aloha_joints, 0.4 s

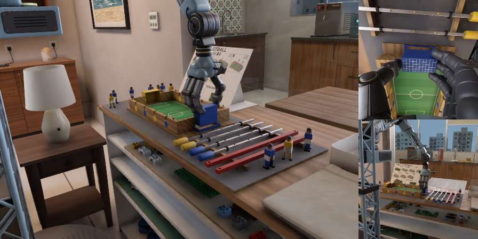R joints -10 63 -38 111 74 34 96, 629 -213 111, 0 -1 -100, -100 -7 0, 76, tips 0 -48 176, 30 38 178, 0 51 178, -30 38 177. Torso joints 731. Base. Camera 53 -1098 420, 44 84 -32, 88 -48 -6
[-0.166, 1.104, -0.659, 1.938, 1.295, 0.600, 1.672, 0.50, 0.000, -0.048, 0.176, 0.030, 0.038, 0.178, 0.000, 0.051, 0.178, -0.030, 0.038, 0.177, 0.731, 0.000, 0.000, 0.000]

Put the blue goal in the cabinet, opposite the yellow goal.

[-0.164, 1.106, -0.646, 1.945, 1.322, 0.573, 1.650, 0.40, 0.000, -0.040, 0.175, 0.030, 0.038, 0.178, 0.000, 0.037, 0.177, -0.030, 0.038, 0.177, 0.731, 0.000, 0.000, 0.000]
